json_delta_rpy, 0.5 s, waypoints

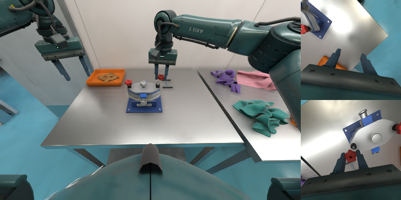R 529 -51 178, 0 0 -100, 19 98 0, 31. L 458 283 231, -1 0 -100, -46 89 1, 60. Base. Head 0 45. Camera 111 0 437, 71 0 -70, 0 -100 0

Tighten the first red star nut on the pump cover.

{"right": {"position": {"x": -7.8, "y": 13.1, "z": -14.9}, "rotation": {"roll": 0.2, "pitch": -0.1, "yaw": -0.3}, "grip": 0.00}, "left": {"position": {"x": -0.1, "y": 0.2, "z": -0.1}}}
